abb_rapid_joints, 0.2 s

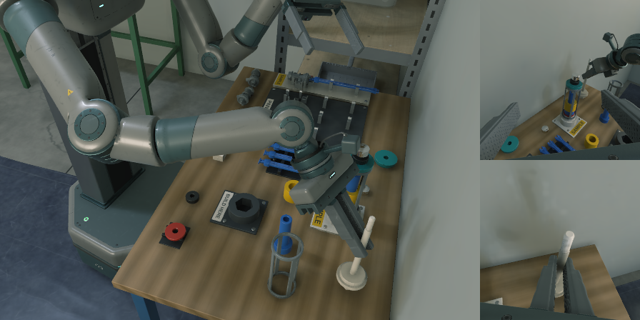R joints 64 26 -52 66 -151 69 43, 918 -299 142, 67 -13 -73, -20 -98 0, 11. L joints 36 -14 7 119 28 -97 167, 703 52 302, 71 -61 -35, -57 -79 23, 128. Torso joints 738. Camera 939 -780 787, -35 61 -71, 87 50 1
T_ROB_R: MoveAbsJ [64.3,25.5,-52.2,65.5,-150.6,68.5,42.7], vmax, fine, tool0;
T_ROB_R: g_MoveTo 10.9;
T_ROB_L: MoveAbsJ [35.6,-13.9,7.0,119.3,28.4,-97.0,166.6], vmax, fine, tool0;
T_ROB_L: g_MoveTo 128.0;
Set_torso [737.7];

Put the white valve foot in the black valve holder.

T_ROB_R: MoveAbsJ [65.6,29.5,-51.2,74.9,-145.7,73.7,39.6], vmax, fine, tool0;
T_ROB_R: g_MoveTo 6.4;
T_ROB_L: MoveAbsJ [35.6,-13.9,7.0,119.3,28.3,-97.0,166.6], vmax, fine, tool0;
